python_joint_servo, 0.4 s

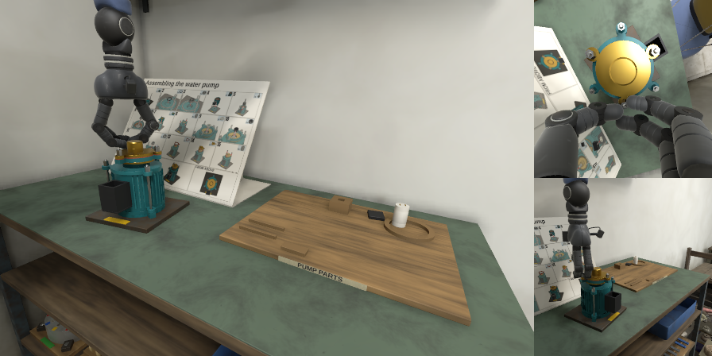R joints 90 21 -109 101 -71 -4 29, 709 -18 162, 0 0 -100, -77 64 0, 0, tips 0 -11 159, 15 14 162, -15 0 156. Torso joints 893. Base. Camera 141 -498 303, 93 20 -30, 22 -97 4
arm.servo_j([1.566, 0.374, -1.906, 1.766, -1.241, -0.074, 0.502])
arm.gripper.move(0.000)
arm.move_thumb(0.000, -0.011, 0.159)
arm.move_index(0.015, 0.014, 0.162)
arm.move_middle(-0.015, 0.000, 0.156)
torso.move(0.893)
base.move(0.000, 0.000, 0.000)

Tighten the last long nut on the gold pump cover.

arm.servo_j([1.577, 0.372, -1.920, 1.773, -1.229, -0.066, 0.332])
arm.gripper.move(0.007)
arm.move_thumb(0.000, -0.017, 0.159)
arm.move_index(0.015, 0.020, 0.162)
arm.move_middle(-0.015, 0.006, 0.156)
